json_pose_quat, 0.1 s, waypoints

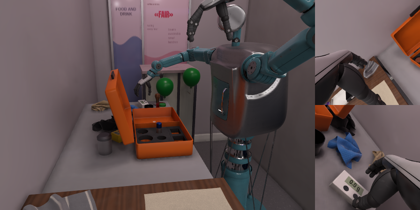R 491 -490 893, 1 -3 -100, 98 21 0, 70, tips 15 4 124, 21 89 125, 4 89 125. L 372 428 1315, 0 0 -100, -100 0 0, 96, tips 15 12 123, 21 -106 124, 4 -106 125. Base. Camera 626 1099 1340, -14 -94 -31, -99 15 0
{"right": {"position": [0.491, -0.490, 0.893], "rotation": [0.015, 0.628, 0.778, -0.009], "gripper": 0.070, "thumb": [0.015, 0.004, 0.124], "index": [0.021, 0.089, 0.125], "middle": [0.004, 0.089, 0.125]}, "left": {"position": [0.372, 0.428, 1.315], "rotation": [0.000, 0.707, -0.707, -0.001], "gripper": 0.096, "thumb": [0.015, 0.012, 0.123], "index": [0.021, -0.106, 0.124], "middle": [0.004, -0.106, 0.125]}, "base": [0.000, 0.000, 0.000]}

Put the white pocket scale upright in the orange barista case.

{"right": {"position": [0.492, -0.485, 0.893], "rotation": [0.002, 0.636, 0.771, -0.003], "index": [0.021, 0.090, 0.125]}, "left": {"position": [0.372, 0.428, 1.316], "rotation": [0.000, 0.707, -0.707, 0.000]}}
